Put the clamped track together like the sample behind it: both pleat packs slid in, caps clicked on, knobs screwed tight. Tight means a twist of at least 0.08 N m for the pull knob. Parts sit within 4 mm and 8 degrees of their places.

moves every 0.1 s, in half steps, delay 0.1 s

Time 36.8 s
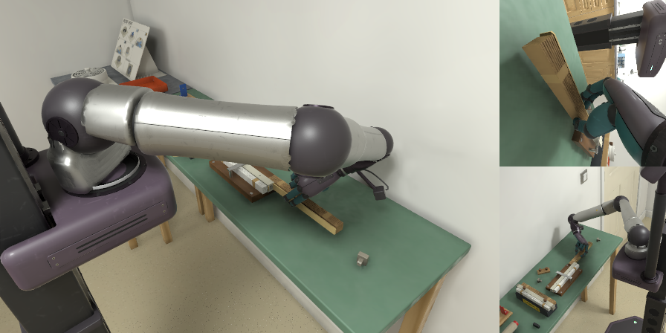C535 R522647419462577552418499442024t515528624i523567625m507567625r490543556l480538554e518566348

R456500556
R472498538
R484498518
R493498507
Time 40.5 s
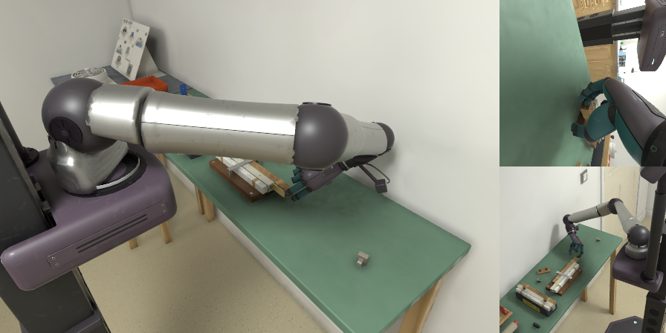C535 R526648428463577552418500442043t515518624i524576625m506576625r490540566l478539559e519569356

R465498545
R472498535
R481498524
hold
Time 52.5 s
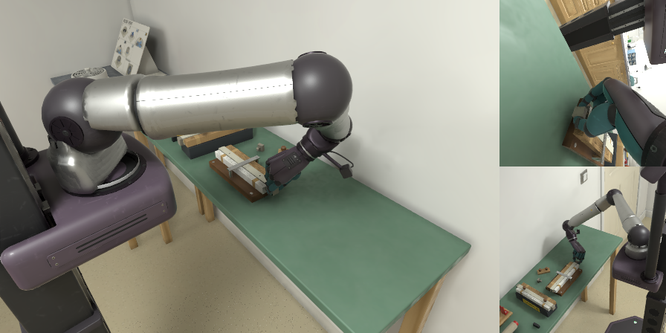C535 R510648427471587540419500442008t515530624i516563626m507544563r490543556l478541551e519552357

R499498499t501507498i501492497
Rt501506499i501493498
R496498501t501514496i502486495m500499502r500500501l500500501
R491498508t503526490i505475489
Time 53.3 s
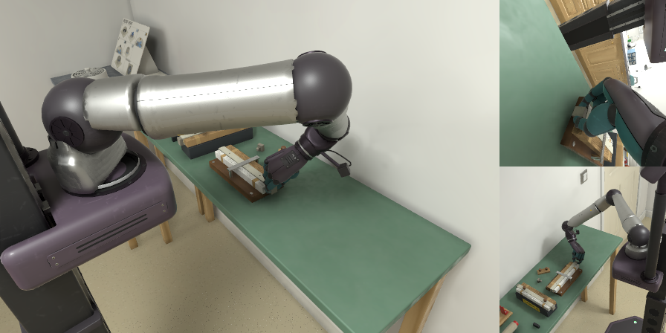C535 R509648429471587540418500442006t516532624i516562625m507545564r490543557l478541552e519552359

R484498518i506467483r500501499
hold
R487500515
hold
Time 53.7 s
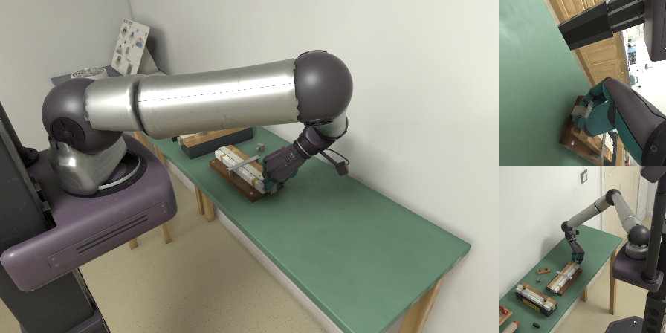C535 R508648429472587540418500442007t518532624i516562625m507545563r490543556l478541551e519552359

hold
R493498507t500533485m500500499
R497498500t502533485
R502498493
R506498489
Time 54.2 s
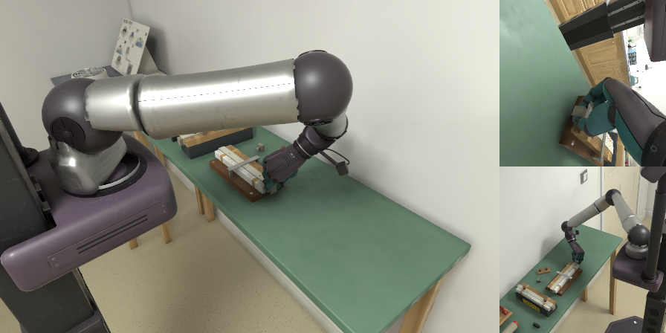C535 R509648429471587540419500442007t517532624i516562625m507545562r490543556l478541551e519552359

R504498490
R503498492
hold
hold
Rt502518494i503482494
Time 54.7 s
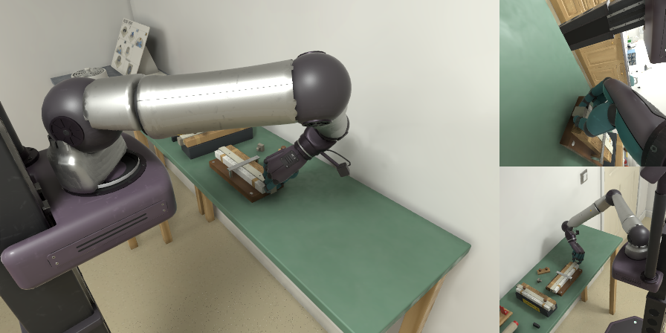C535 R509648429471587541419500442007t515532624i515562625m507545562r490543556l478541551e519552358

R502496493t501500500i500499500
R503494492t500498500i500502500
R503490492t501496500i500504500
R506472489t501490500i500510500m500500502r500499502l500500501
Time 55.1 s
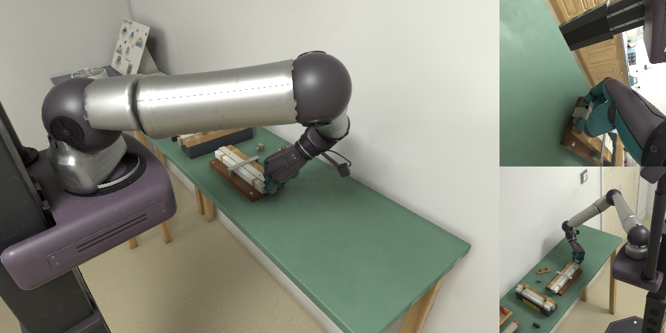C535 R510647428471587540418500442011t515528624i515565625m507545562r490543556l478541551e519552358

R507454496499494499500t500484500i500516500m500497504r500498505l500500503
R504450530494468494500t500488500i500511500m500498508r500499504l501499503
R500456572488440487500t499495500m500498508r500497504l501498505
R492474613485416481500m499500506r500498504l501499503
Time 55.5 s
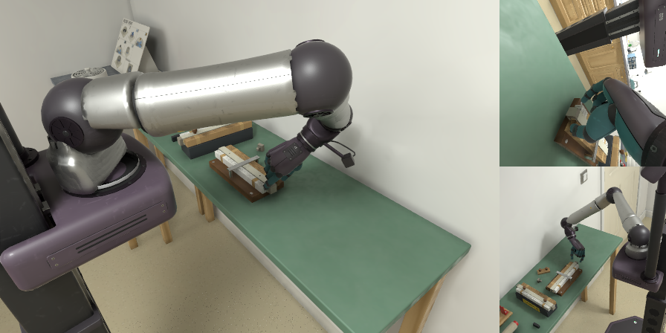C535 R510641430468588535427501432031t515515624i515578625m507543570r490541561l478540555e519548364

R486486636485404476500m499501504l500500503
R481494645486400471500l500500502
R479498645491398470500r500500502
R477498647494396467500
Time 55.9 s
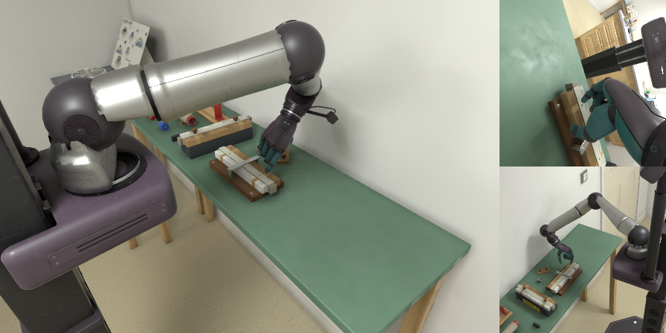C535 R509640451469594511471502404030t515515624i515578625m506544574r490540564l478540558e513548397

R476500645496396467500l501500501
R477500644501396466500r500501501
R477500641505396468500
R479500634509398469500l500499501
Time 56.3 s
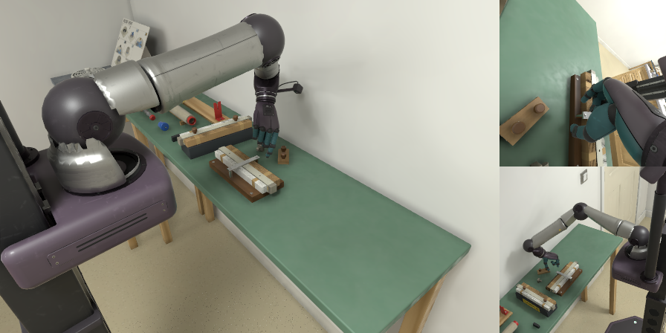C535 R506640474484599496528501404030t515515624i515578625m506544574r490540566l479540559e498549423

R479500625510404473500
R484500604512420478500
R488498580510438485500
R493498548507460490500
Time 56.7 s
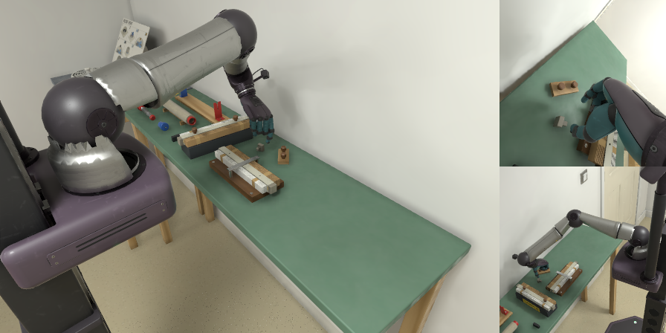C535 R503640492498600497568500427030t515515624i515578625m506544574r490540566l478539560e487548433

R497498523
hold
hold
hold
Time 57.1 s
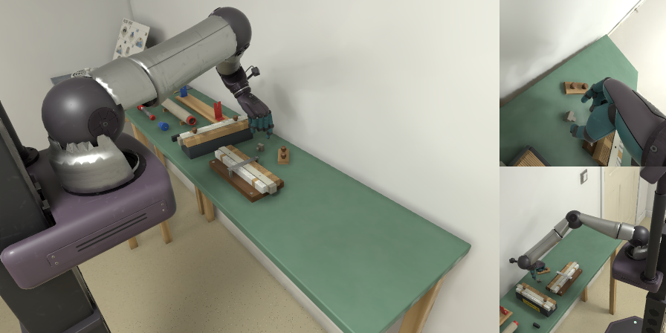C535 R503640495500600499574499433030t515515624i515578625m506544574r490540566l478539560e486547434

hold
hold
hold
R502498496
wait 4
R500518497t500505500i500495500
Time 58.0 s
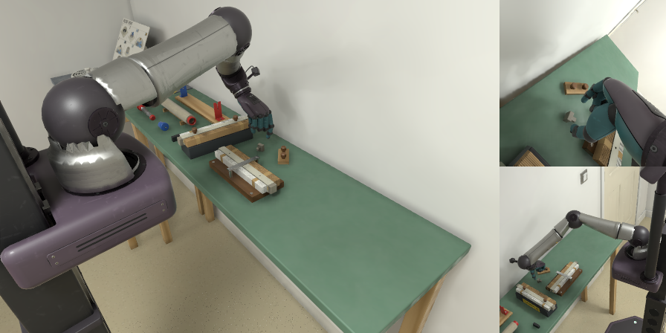C535 R503640495500600499574499433030t515515624i515578625m506544574r490540566l478539560e486547434

R500536497
R500552497t500505500
R500556497t500504500i500496500
R502552496503500500500t501513498i501487498m500500498r500500498l501501498
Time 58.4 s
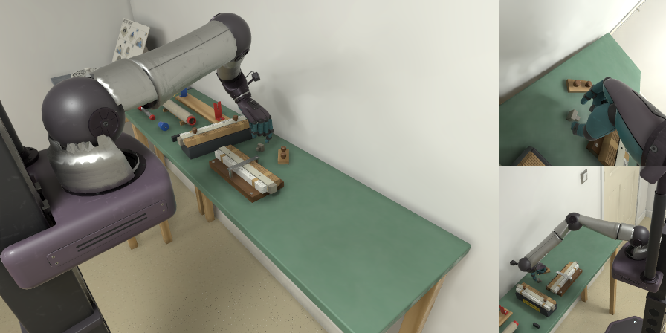C535 R503647495500600499574499433022t515521624i515573625m506544574r490540566l478539560e486552435

R502546496t500503499i500496499m501500500r501500500l501500500
R500530497t500497500i500502500m500500501r500500501
Ri499506501r500500501l500500501
Rt500496501i499504501
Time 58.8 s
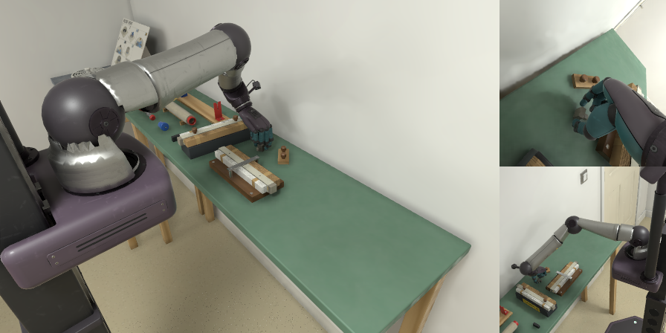C535 R503653495500600500574500433020t515522624i516571625m506543574r490540566l479539560e485556436

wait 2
Rt500506500i500495500
hold
Rt500506500i500495500
Rt500505500i500495500
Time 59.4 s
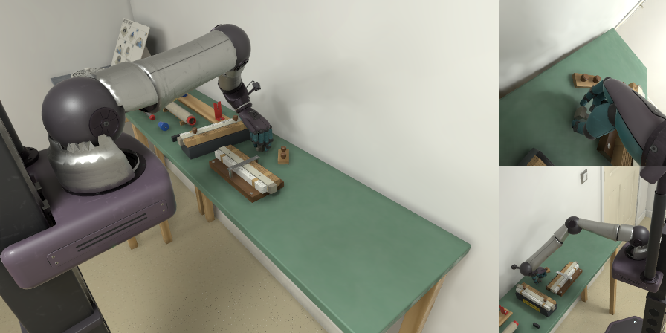C535 R503653495500600500574500433015t515526624i515568625m506543574r490540566l479539560e485556436

Rt500504500i500495500
Rt500508498i501491498m500500499r500500499l500500499
Rt500502500i500498500m501500500r499500500l501500500
Rt501507498i501492498m500500499r500500499l500500499
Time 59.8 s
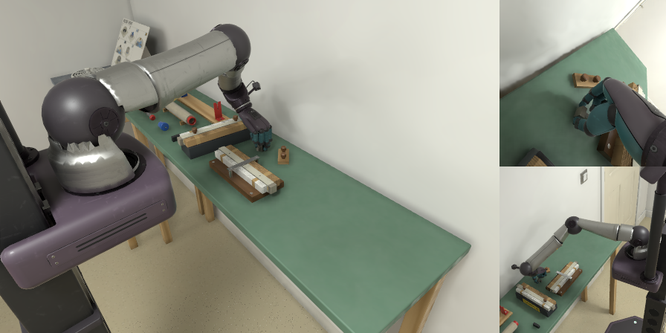C535 R503653495500600500574500433008t515530624i516564625m506543574r490540566l479539559e485556436

Rt501514496i502485496m500500497r500500497l500500497
Rt501516495i502483494
R500494497t501513496i502486495m500500497r500500497l501501497
R499472496t501511497i502488497m500500497r500500497l501501498
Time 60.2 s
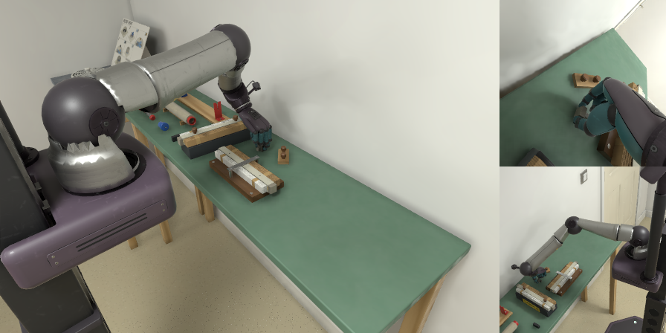C535 R503653495500600500574500433007t515531624i515562625m506544571r490540563l479539557e485556436

R496446496500496500500t501510497i502491497m500500497l501501498
R483420494500482500500t501509498i501491498m500500497r500500497l500500498
R466412491500464500500t501508498i501492498m500500497l500500498
R449428490500448500500t501507498i501493498m500500497r500501497l500500498
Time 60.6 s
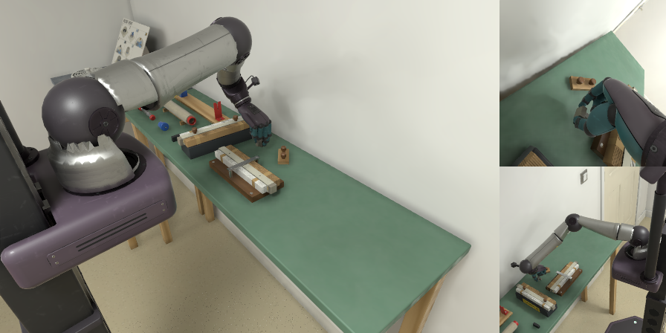C535 R502645495500600500578500437007t515531624i515563625m506544567r490540560l479540554e487547433

R439452489500438500500t501506498i501494498l500501498
R434476489500434500500t500504499i500495499m500501499r500502499l500501500
R432488487500432500500t500505499m500501501r500501501l500500501
R432494487500430500500t501509498i501492498m500500501
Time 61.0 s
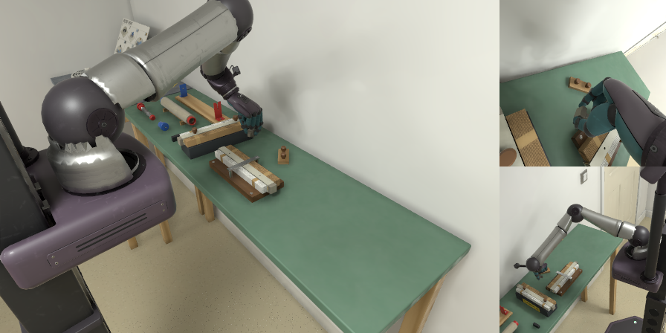C535 R493637493500600500594500466008t515530624i515563626m506544565r490542558l478541552e487536429

R432496487500430500500t501508498m500500499r499501500l500500499
R432498487500430500500t500506499i501493498m500500499l500500499
R432500487500430500500i501494498
R432500487500430500500t500505499i500495499m500500502r500499501l501500501
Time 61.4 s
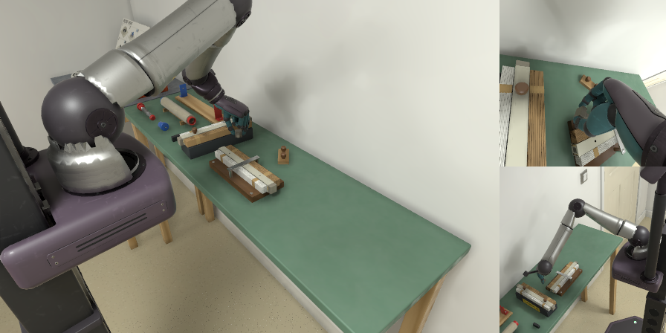C535 R482637492500600500600500504008t515530624i515563626m507544565r490543558l478541552e487529427

R432502487500430500500t501505499i501496499l501500502
R432506487501430501500t501504499m500500503r500499502
R435516487501434501500i501496499l500499502
R452530488500450500500t500503499i500497499m500500503r500499502l500499502
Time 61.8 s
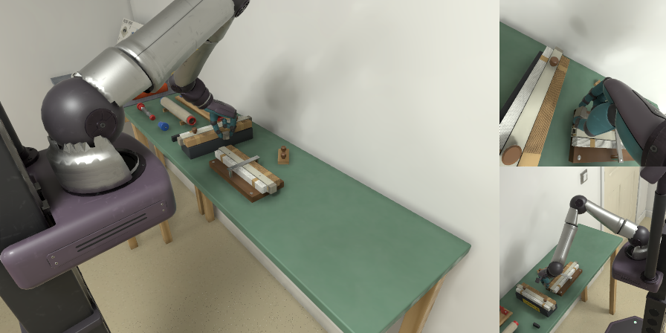C535 R471638490500600500591500541009t515530624i516563626m507544567r490541560l479541554e487526425

R471542489500468500500e505524509
R485548493t500505499i500496499e510538513
R494544494t501508498i501493498m500500499e507536513
R499532496501498501500t501510498i501490498m500500497r500501498l501501498
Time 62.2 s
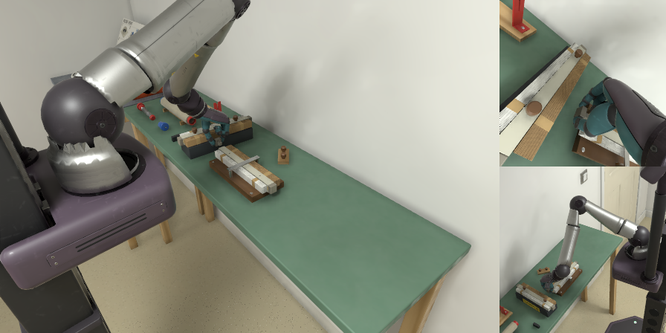C535 R466644489500600500582500557008t515530624i515564625m507544569r490541561l478540556e487530427

Rr500501497
Rm500500497l501501498
R500500497500500500500t500507499i501493498m500500497r500501497l500501498
Rt500505499i501494498m500500499r500501499
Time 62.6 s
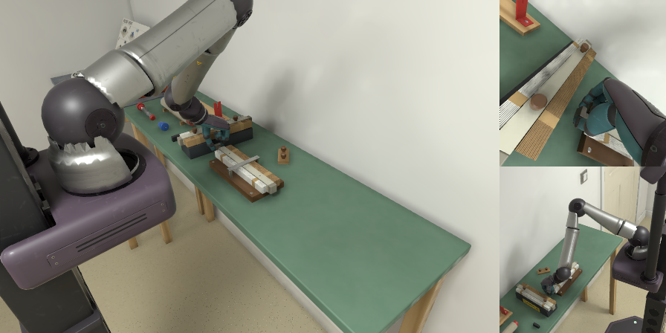C535 R466648489500600500582500558008t515531624i515563626m507544566r490542559l479541553e488531427

Rt501504499i501496499m500500501l500500501
R499498496t500503499i500497499m500500503r500499502l500499502
R499496493501498499500i500498499m500500504r500499503l501499503
R500496492t500502499m499500504r500499504l501499503
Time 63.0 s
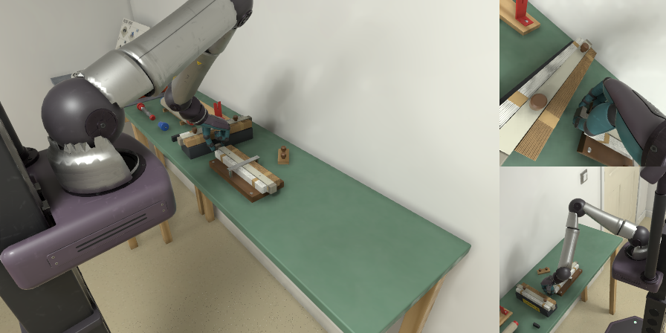C535 R466648489500600500582500558009t515530625i515563626m507544567r490542559l478541554e487531427

R502496490m499500503
R503498492t501504499i501495499
R503498494t501509498i501492498
R503498497t501513497i502488497m500500497r500500497l500500498
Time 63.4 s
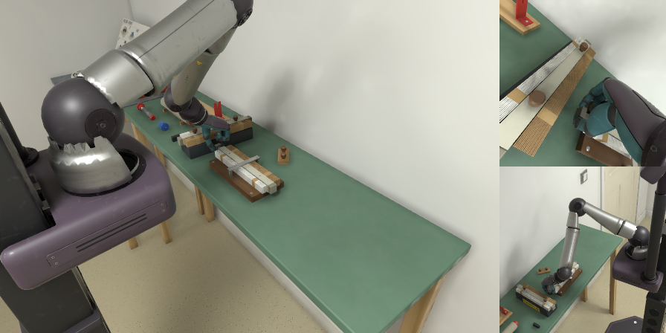C535 R467647488501600500581499558009t515530624i515563625m506544570r490541562l479540556e488531427

R504498499i502488497
Rt501511497l500500498
R502498496t500509497i501490497m500500497r500501497l500501498
R502498493t500506498i500493498l501501498
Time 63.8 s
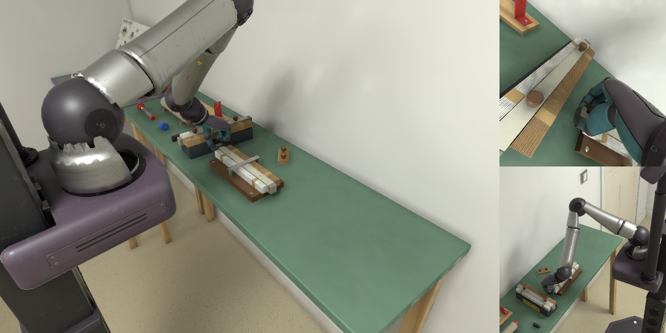C535 R467647488501600500581499558007t516531624i516563626m506544567r490541560l478540554e488531427

R502498490t500505499i500495499m500501498l500501499
R503498492t500504499i500496499m500500501r500500501
Rm500500502l500500501
Ri501496499m500500503r500499502l501499502
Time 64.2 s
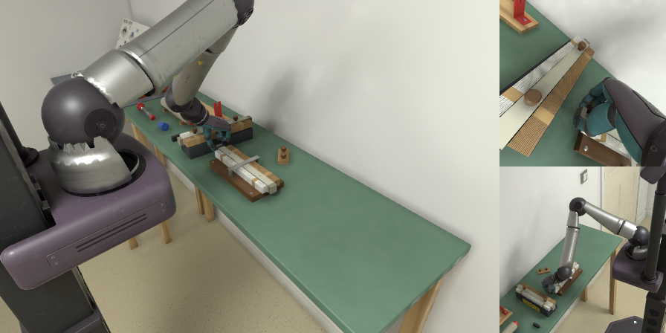C535 R468647487501600500581499558008t515530624i515563626m506544565r490542558l478541553e488530426

Rt500503499i500497499m500500503r500499503l501499502
Rl500499502
Rt501505499i501495499l500500501
R500500494t501510498i502490498
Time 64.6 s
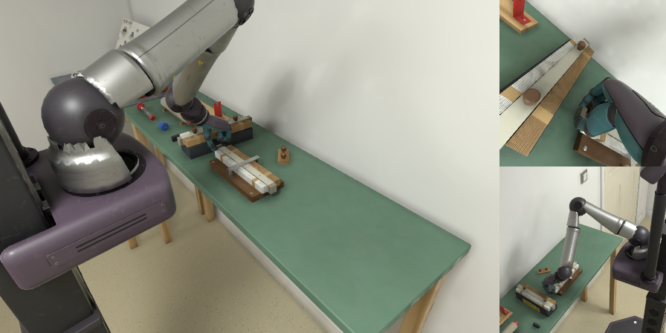C535 R468647487501600500581499558009t515530624i515564625m506544568r490541561l479540555e488530426

R504500490t502521494i503480493r500500499
R507498485t503532487i505469486m500500498r500501498l500501498
R510498482t504535484i507466482m500500497r500500497
R512498480t504535484i507465482r500501497l501501498
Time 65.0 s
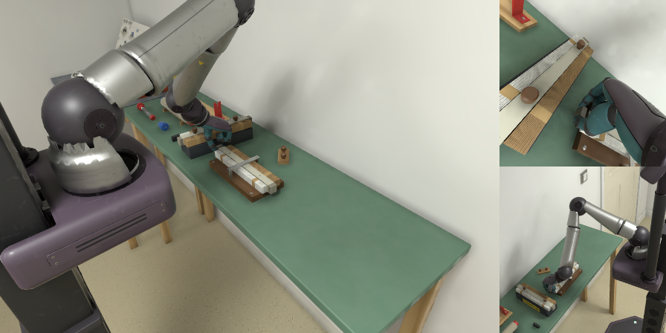C535 R468648486501600500581499558006t516532624i516562626m506544568r490541560l478541554e489530425

R513498479m500500497l500501498
R515498478r500501498l500501498
R515498478m500501498
R512498480
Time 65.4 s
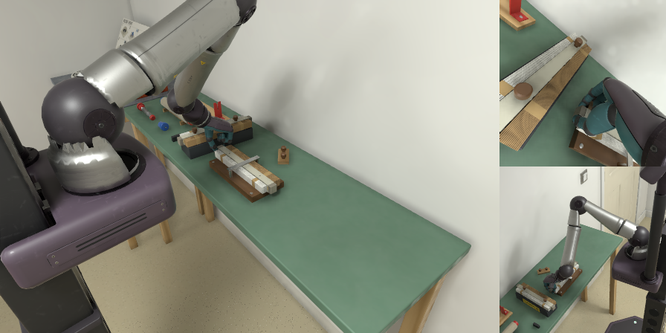C535 R469648485500600501581499559006t518532624i516562625m506544564r490542557l478542552e490529424

Rt500535483m500501499r499501499l500500499
Rt501535483
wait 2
R506498492
R500498497
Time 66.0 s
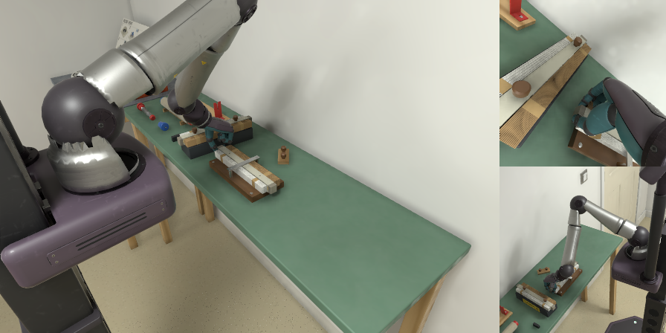C535 R469648484500600501580499559006t519532624i517562626m506545563r490543556l478542551e490529424

R496498504
R493498510
hold
hold
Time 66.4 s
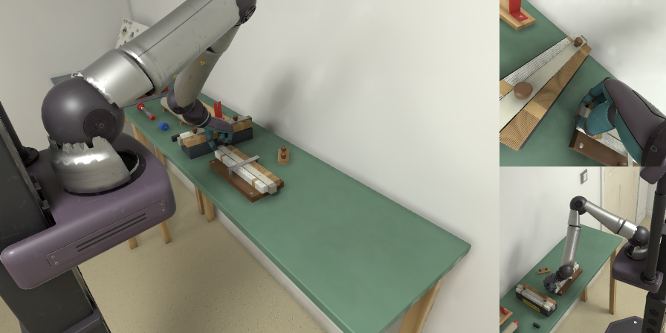C535 R469648485501600500581499559006t516532624i516562625m506545563r490543556l478542551e489530425

hold
R497496503t505535483
hold
R497496503500500500500
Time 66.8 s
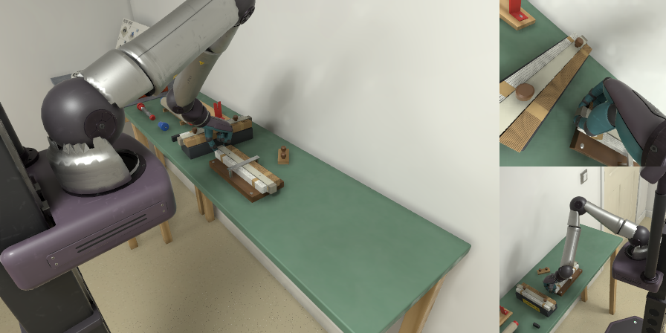C535 R469648485501600500581499558006t515532624i515562625m506545563r490543556l478542551e489530425

hold
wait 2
Rt503519494i503481494
R496494504t501500500i500499500
Rt500498500i500502500
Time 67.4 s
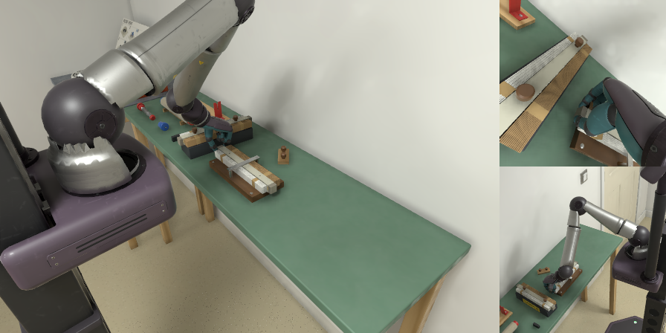C535 R469648485501600500581499558007t515532624i515563626m506545563r490543556l478542551e488530426

R496490504t500496500i500504500
R494470508t501490499i500510499m500500502r500499502l500499501e500484492
R500448511500494500500t501490500m500499506r500500504l501497503e500466480
R529446511500470500500t500494500i500505500m500500506r500499504l500499504e521456452
